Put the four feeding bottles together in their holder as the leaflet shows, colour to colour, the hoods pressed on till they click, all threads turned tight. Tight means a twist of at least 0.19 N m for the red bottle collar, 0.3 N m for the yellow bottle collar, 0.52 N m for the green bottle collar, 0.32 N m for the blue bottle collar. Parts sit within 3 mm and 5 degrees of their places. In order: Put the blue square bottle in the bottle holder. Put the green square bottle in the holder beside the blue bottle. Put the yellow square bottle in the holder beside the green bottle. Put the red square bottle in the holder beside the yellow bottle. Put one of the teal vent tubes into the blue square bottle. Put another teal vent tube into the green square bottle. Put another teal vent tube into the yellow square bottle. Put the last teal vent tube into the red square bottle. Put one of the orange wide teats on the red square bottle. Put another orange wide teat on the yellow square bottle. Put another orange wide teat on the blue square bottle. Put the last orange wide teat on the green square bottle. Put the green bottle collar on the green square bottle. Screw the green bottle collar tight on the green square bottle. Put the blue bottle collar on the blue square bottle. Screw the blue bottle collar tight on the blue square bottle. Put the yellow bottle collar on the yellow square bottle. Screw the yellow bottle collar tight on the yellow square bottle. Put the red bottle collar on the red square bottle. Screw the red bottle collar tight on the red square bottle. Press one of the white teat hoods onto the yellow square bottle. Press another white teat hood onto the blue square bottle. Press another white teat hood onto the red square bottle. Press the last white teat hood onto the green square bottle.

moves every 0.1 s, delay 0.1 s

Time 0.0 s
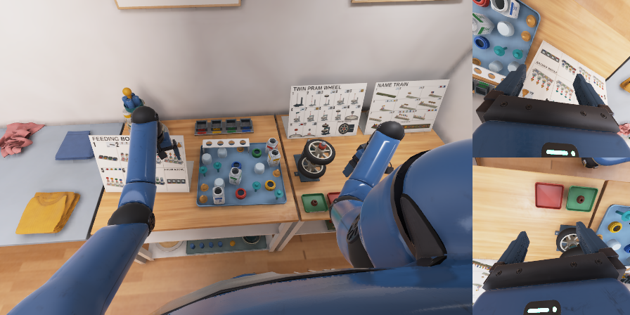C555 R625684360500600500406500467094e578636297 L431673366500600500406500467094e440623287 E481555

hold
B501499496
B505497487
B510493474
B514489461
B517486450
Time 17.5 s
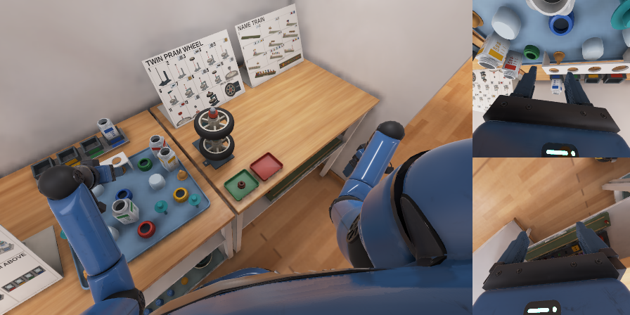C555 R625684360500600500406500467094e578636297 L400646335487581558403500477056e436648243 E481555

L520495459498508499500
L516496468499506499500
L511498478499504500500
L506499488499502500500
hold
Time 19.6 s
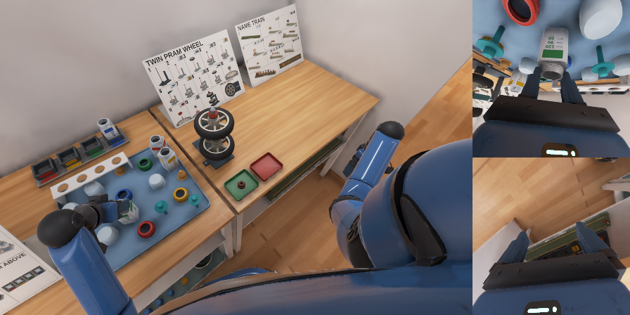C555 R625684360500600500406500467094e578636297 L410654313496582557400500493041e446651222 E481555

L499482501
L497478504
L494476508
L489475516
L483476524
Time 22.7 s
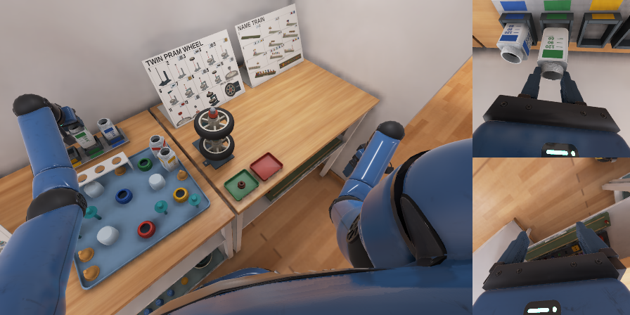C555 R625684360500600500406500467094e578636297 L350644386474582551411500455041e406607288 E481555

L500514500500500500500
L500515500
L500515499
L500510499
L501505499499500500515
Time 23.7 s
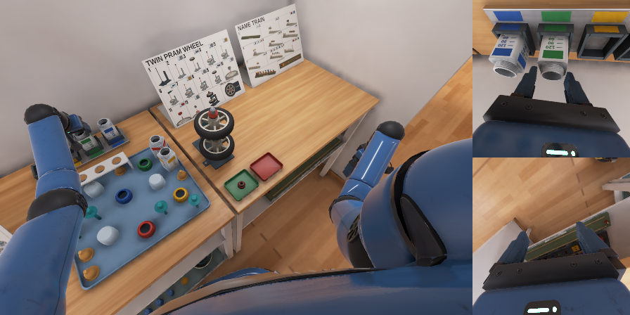C555 R625684360500600500406500467094e578636297 L350652386475583550411501454056e406607288 E481555

hold
hold
L504497495
L509494490
L518492486499499500500
L527490484499498500500
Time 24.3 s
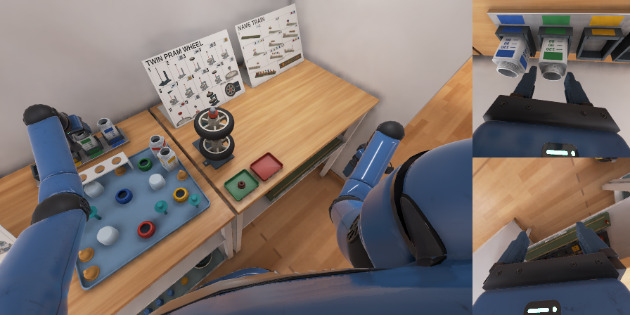C555 R625684360500600500406500467094e578636297 L352651384475583550411501454056e408611286 E481555

L537491484499497500500
L545492484499496499500
L549493486499496499500
L549494488498496499500
L550495490498496499500
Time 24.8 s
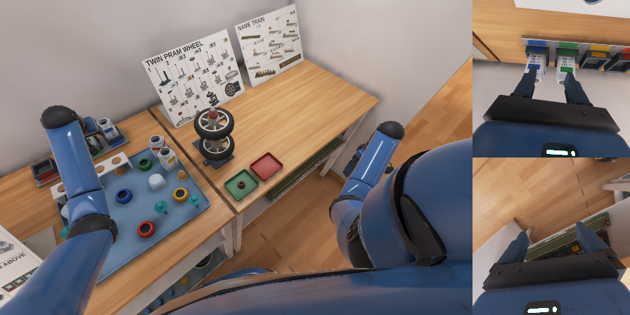C555 R625684360500600500406500467094e578636297 L372646375472584548414500449056e420625279 E481555

L551496491498496499500
L551497491498496499500
L551497492499496499500
L551498492499496499500
L551498492498497499500
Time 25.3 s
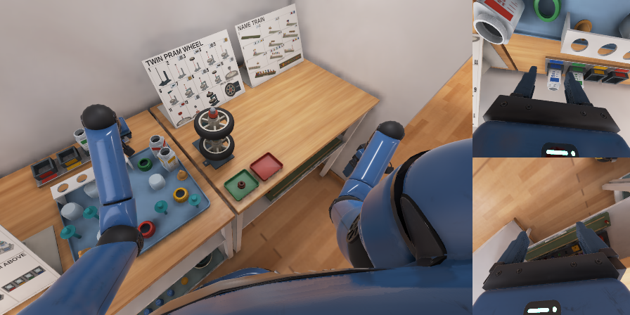C555 R625684360500600500406500467094e578636297 L397644370470585543418500443056e434632276 E481555

L551498492498497499500
L549499492499497499500
L545499492499497499500
L540499493
L530500495
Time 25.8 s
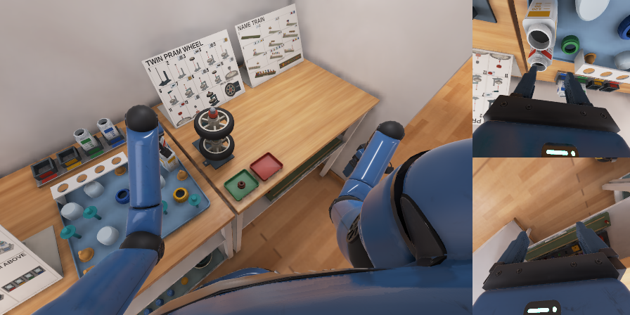C555 R625684360500600500406500467094e578636297 L427643365469586539422500438056e446634274 E481555

L519500497
L509500499
hold
hold
hold
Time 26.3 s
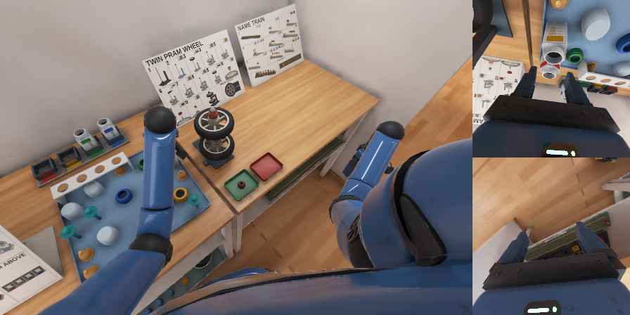C555 R625684360500600500406500467094e578636297 L436643364469587539422500438056e450635273 E481555

hold
L498511500
L497523501
L498524500
L499519500501500500476
L500512500
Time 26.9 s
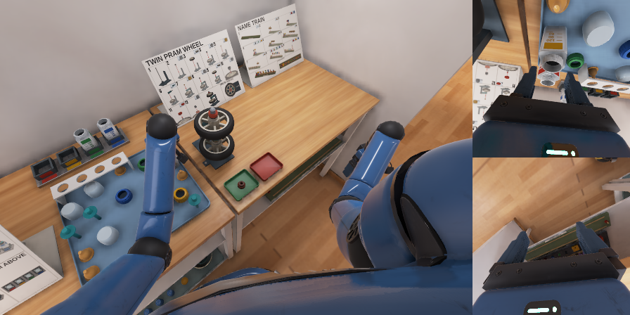C555 R625684360500600500406500467094e578636297 L435650364469587539422500438056e449637270 E481555

L500506500
L500503499
hold
hold
hold
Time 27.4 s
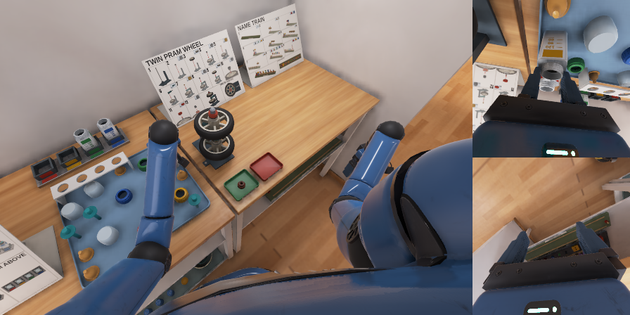C555 R625684360500600500406500467094e578636297 L435654364469586540422500438041e449638268 E481555

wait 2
L500494500
L500487499
L502478497
L502472493
L498471492
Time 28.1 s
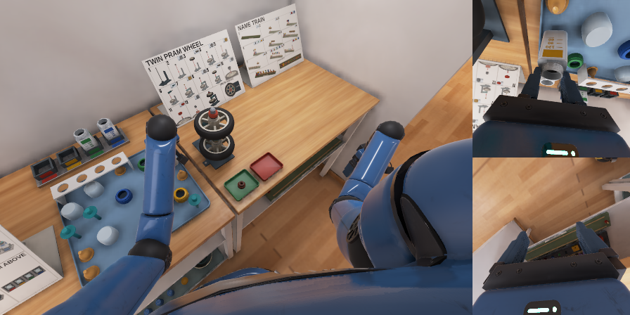C555 R625684360500600500406500467094e578636297 L436649363469586539422500438041e450637270 E481555

L492473493
L481475494
L471477495
L461482497
L453487498
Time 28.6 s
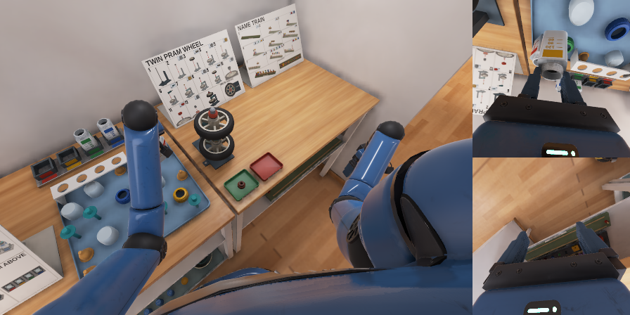C555 R625684360500600500406500467094e578636297 L426634359469586540422500438041e446634274 E481555

L449490499
L448494499
L449498499
L449499500500501500500
L448500500500502500500
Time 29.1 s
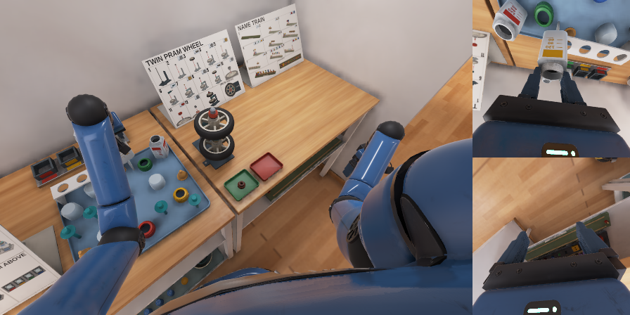C555 R625684360500600500406500467094e578636297 L401630359469587539422500438041e433631277 E481555

L448502501500503501500
L449503501500503501500
L450504501500504500500
L450505502500505500500
L450506503501505500500
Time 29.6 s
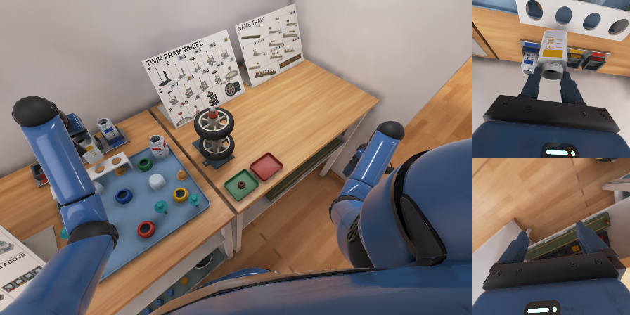C555 R625684360500600500406500467094e578636297 L369632360472587541418500443041e419626277 E481555

L450508505501505500500
L451509507500506501500
L453510511500505501500
L456512515501504500500
L465513518501503500500
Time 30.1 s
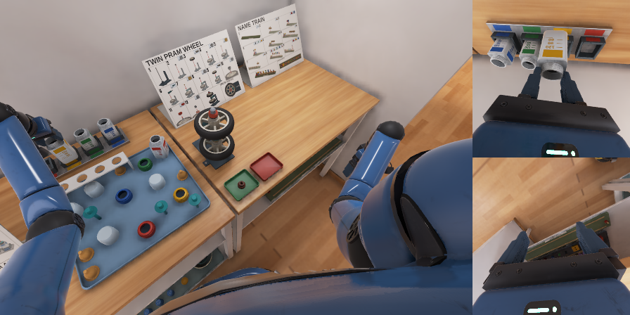C555 R625684360500600500406500467094e578636297 L345637364476587543413500451041e404616279 E481555

L475511518
L486507514500500501500
L495504509
hold
hold
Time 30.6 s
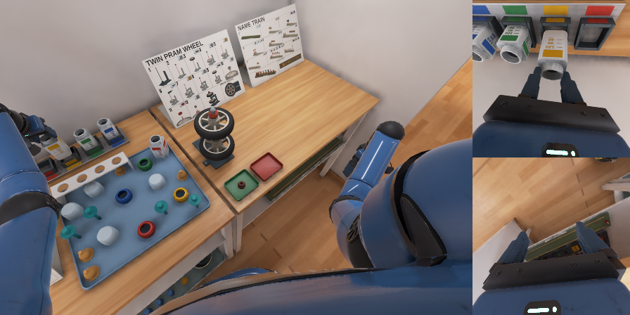C555 R625684360500600500406500467094e578636297 L332643372477587544412500453041e396603284 E481555

hold
hold
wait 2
L500502501
L500506501500501499500
L501511501
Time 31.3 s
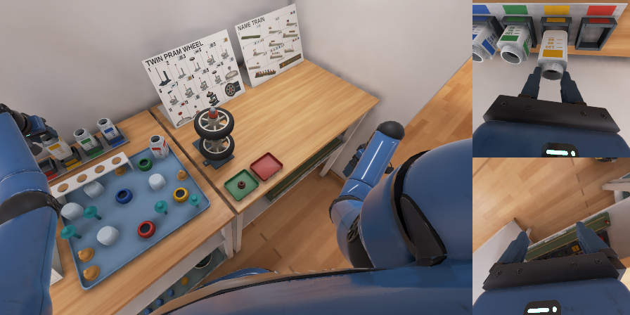C555 R625684360500600500406500467094e578636297 L332644372477587544412500453041e396602284 E481555

L500514500
L500516499
L500515499
L500509499
L501504500500500500515
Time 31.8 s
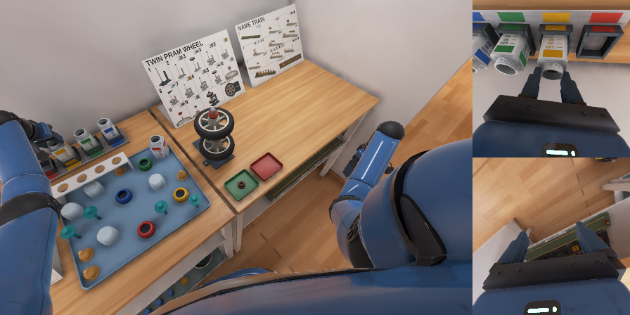C555 R625684360500600500406500467094e578636297 L332651372478587545411501454041e396603284 E481555

L501502500
hold
hold
hold
hold
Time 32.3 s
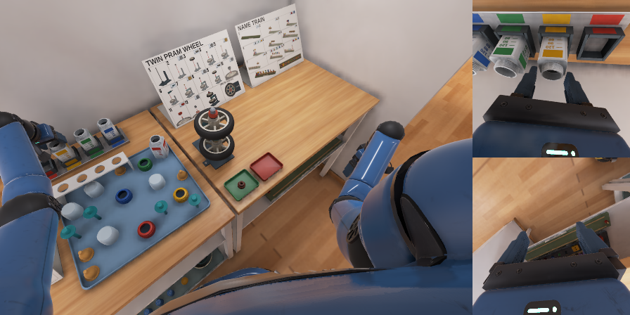C555 R625684360500600500406500467094e578636297 L333652372477587545411501454056e396603284 E481555

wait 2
L503497495
L507494491
L514493490
L521492490501500500500
L532491491
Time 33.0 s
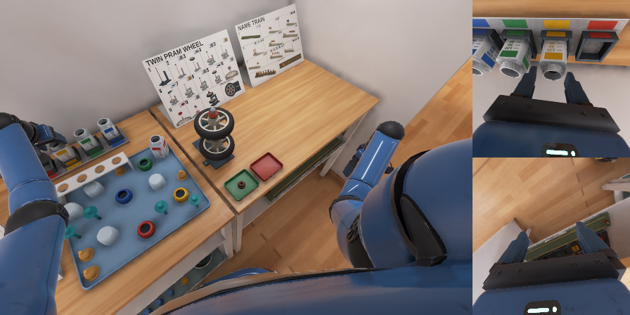C555 R625684360500600500406500467094e578636297 L336650369477586545411501454056e399610281 E481555

L542491494501500501500
L547492499
L548494501501499500500
L548495504501499500500
L548496505501500501500
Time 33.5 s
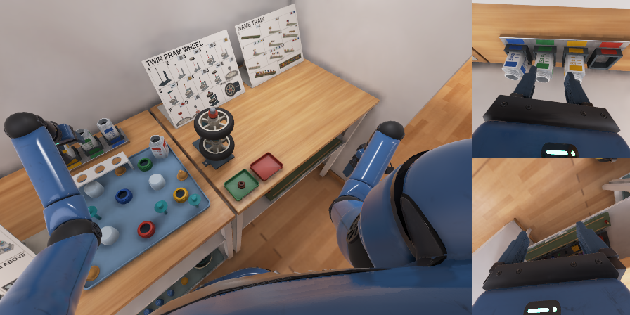C555 R625684360500600500406500467094e578636297 L358646367476585547412501453056e412624276 E481555

L549496507501500501500
L548497508
L548498509501500500500
L548498509502500501500
L547498509
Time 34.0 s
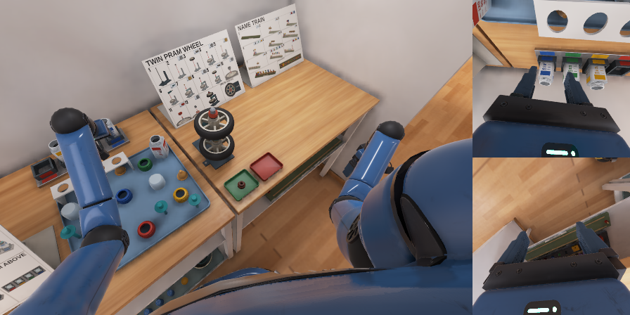C555 R625684360500600500406500467094e578636297 L385644370475584548412500453056e426630275 E481555

L547499509501499500500
L547499510501499500500
L547499511501500501500
L543499510
L536499508
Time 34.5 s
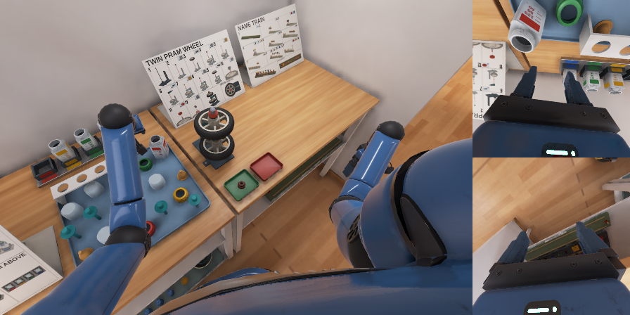C555 R625684360500600500406500467094e578636297 L411643376473582550412500452056e438632277 E481555

L527499506
L517500504
L508500502
hold
hold
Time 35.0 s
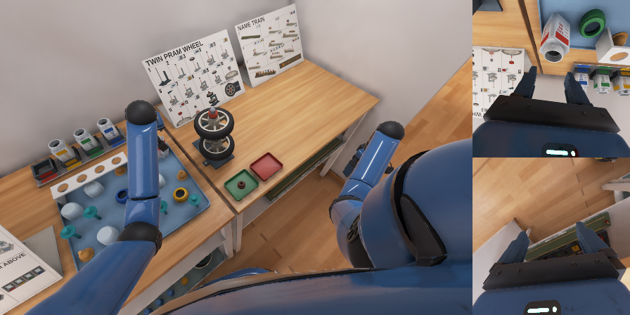C555 R625684360500600500406500467094e578636297 L424643379472582550412500452056e444631278 E481555

hold
hold
L499512501
L499523502501499500500
L499524501
L500518500500500500476
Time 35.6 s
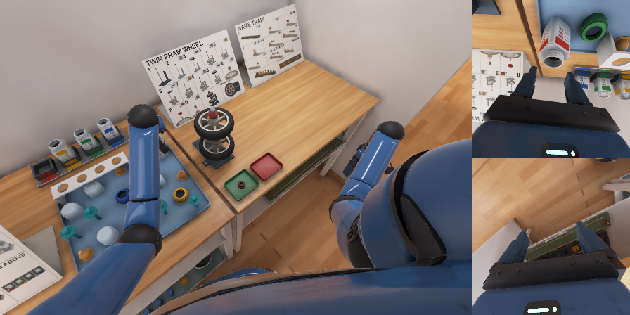C555 R625684360500600500406500467094e578636297 L424647379473582550412500452056e444632277 E481555

L500512500
L500507500
hold
hold
hold
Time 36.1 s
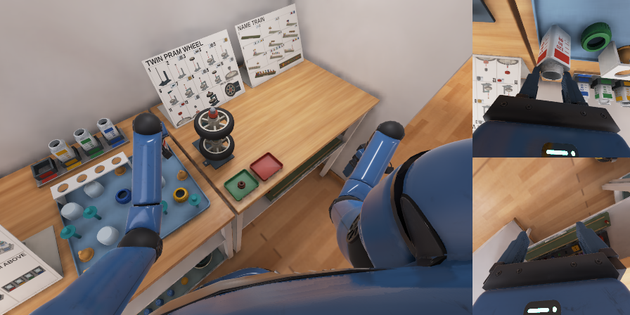C555 R625684360500600500406500467094e578636297 L424654379472582550413500452045e444634275 E481555

hold
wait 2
L500494500
L500489500
L500491499
L501494497
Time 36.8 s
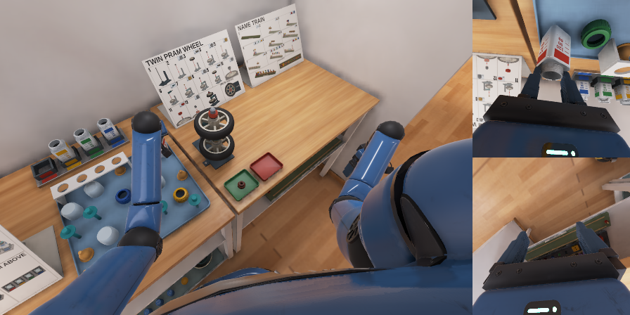C555 R625684360500600500406500467094e578636297 L424652380472582550413500452041e444633276 E481555

L505489485500498500500
L508481472500495500500
L502476465500494500500
L493474465500493500500
L480474467500492500500
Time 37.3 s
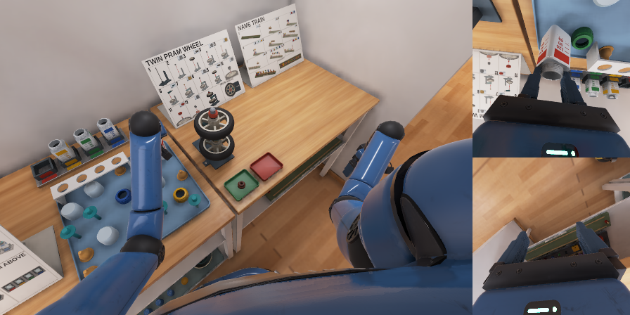C555 R625684360500600500406500467094e578636297 L425644369470582549415501447041e445636271 E481555

L468475471499491500500
L458478477499491500500
L452481482500490500500
L449483487500489500500
L448485490500490501500
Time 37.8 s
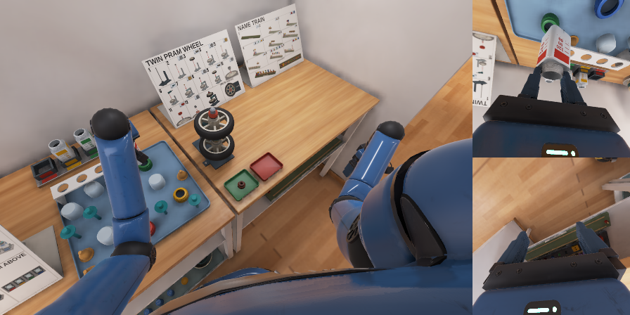C555 R625684360500600500406500467094e578636297 L407631355462582544425501434041e439636270 E481555

L448488493499490501500
L447490495500489500500
L447491497500490500500
L447492498500490501500
L447494499500490501500
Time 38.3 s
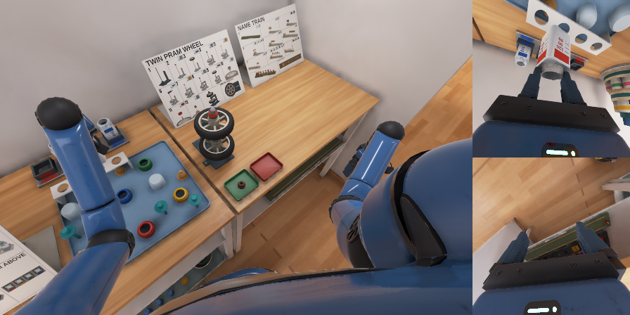C555 R625684360500600500406500467094e578636297 L378625352455582535440500420041e426630276 E481555

L447496501500491500500
L447498502501492500500
L447500503501493501500
L448503504500494501500
L448505505500496500500
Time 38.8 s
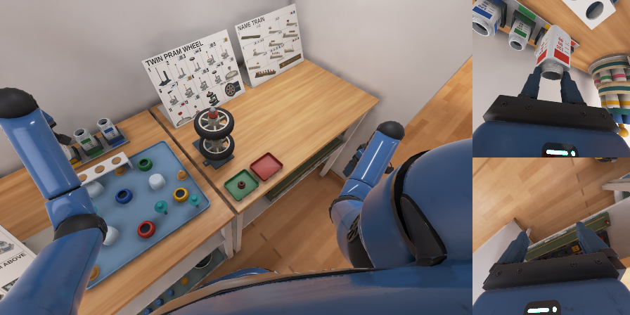C555 R625684360500600500406500467094e578636297 L348624352449582527454500411041e412621280 E481555

L449509506
L452514507
L458520507
L465525506
L476527505
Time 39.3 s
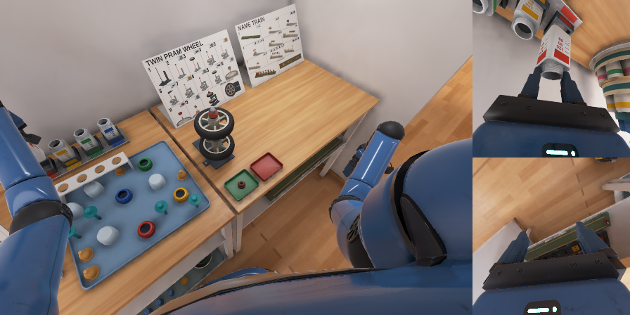C555 R625684360500600500406500467094e578636297 L321630356449582524457500410041e399608282 E481555

L487526503
L495520502
L500511501
L501504500
hold
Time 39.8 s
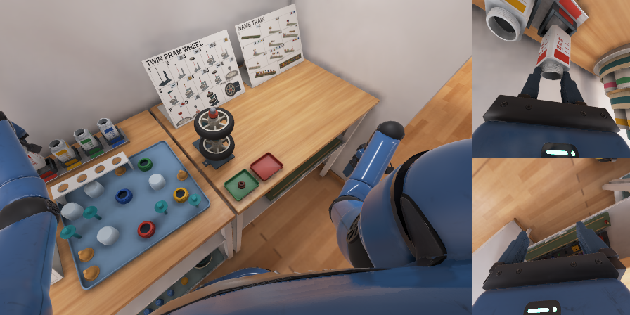C555 R625684360500600500406500467094e578636297 L314642357448582525457500410041e395605282 E481555

hold
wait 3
L502503500
L503507500501500500500
L502512500
L500514500
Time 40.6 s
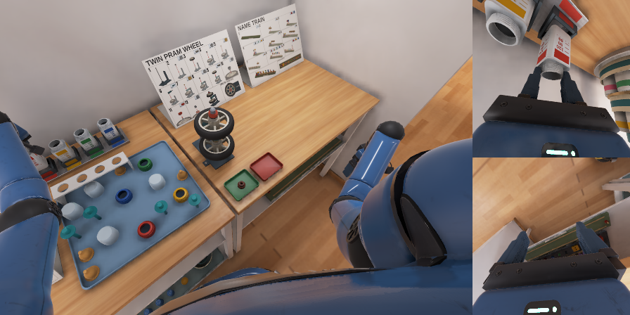C555 R625684360500600500406500467094e578636297 L314644357448582525457501410041e396606282 E481555

L500515499
L501515500
L501510500
L501505500500500499515
hold
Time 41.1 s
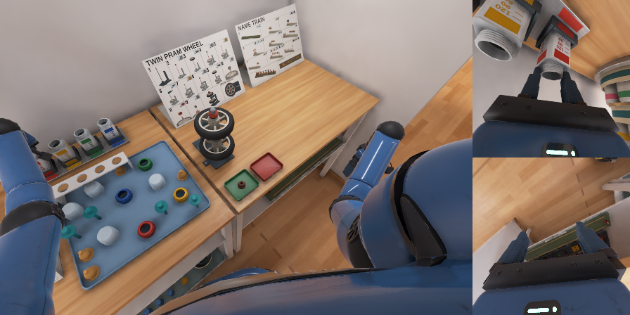C555 R625684360500600500406500467094e578636297 L315652357448581525457501410041e397608281 E481555

hold
L500500500
hold
hold
hold
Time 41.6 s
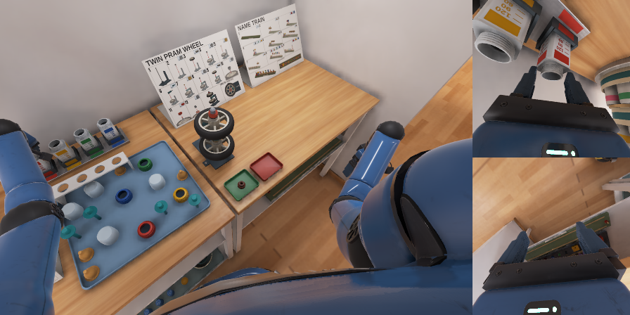C555 R625684360500600500406500467094e578636297 L315652357449582525457501410056e396607281 E481555

hold
E509500
E532500
E562500
E585500
E589500
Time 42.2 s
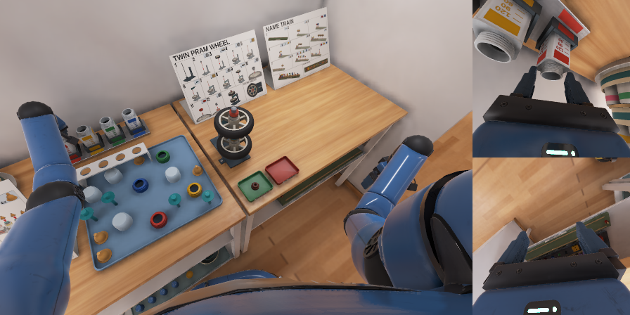C555 R640684345500600500402500478094e585636287 L330652378452582531447501415056e403607293 E487555

E571500
hold
hold
hold
hold
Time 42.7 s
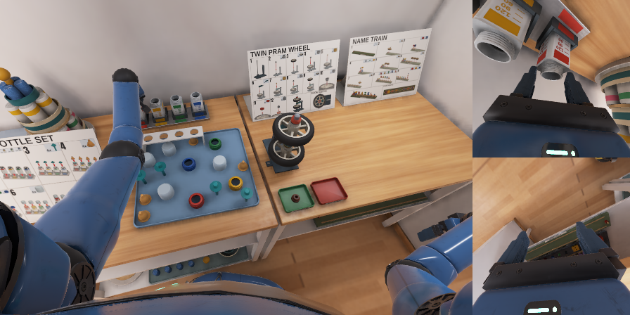C555 R671684291500600500401500512094e601636256 L391652427465582546422501438056e431607322 E507555

hold
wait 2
L507497493
L515493485
L524493476500502500500
L532494471500503500500
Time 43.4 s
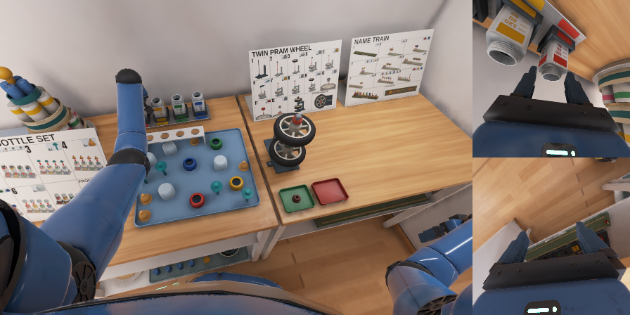C555 R671684291500600500401500512094e601636255 L395651424466582546421501438056e433612319 E507555

L538497468499505500500
L540498467499507500500
L540500467500509500500
L541501468500509500478
L541501467499510500500
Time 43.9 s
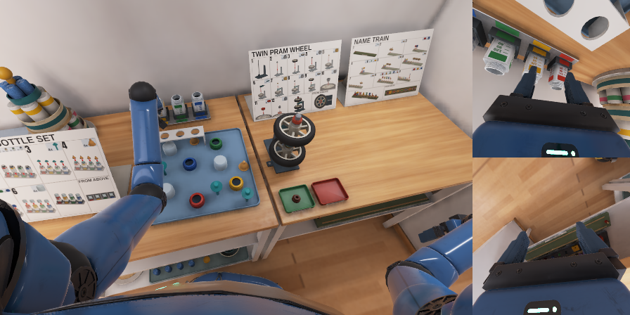C555 R671684291500600500401500512094e601636255 L417649405472582550414501449056e442630304 E507555

L541501467499511500500
L542502468499511500500
L542502468499511500500
L542501467499511500500
L542501467499512500500
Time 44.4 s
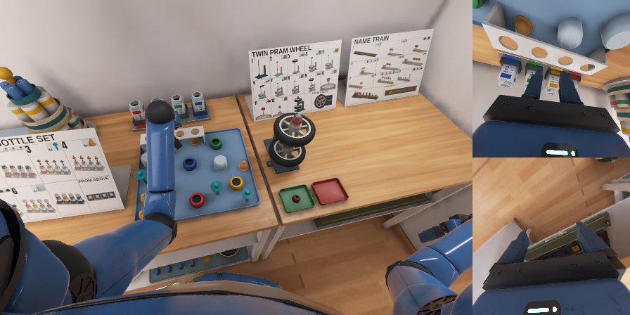C555 R671684291500600500401500512094e601636255 L437650389481582554406501465034e449641288 E507555

L541501468500513500500
L541501468500513500500
L542501467500512500500
L542501466500513500500
L541501466499513500500
